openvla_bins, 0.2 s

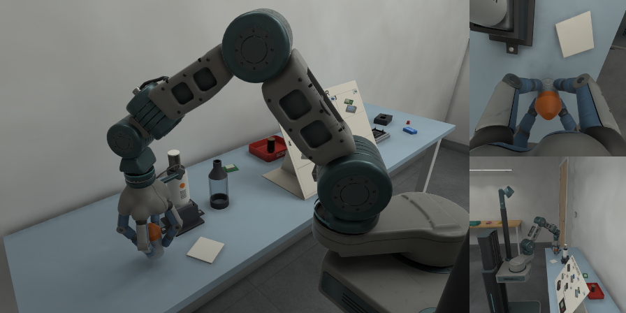R -186 191 714, 2 89 46, 4 46 -89, 34, tips 0 -27 157, 28 0 157, 0 26 157, -26 0 157. Camera 1322, -3 -89 -46

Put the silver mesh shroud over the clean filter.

129 94 122 128 133 131 31 128 128 128 128 128 128 128 128 128 128 128 128
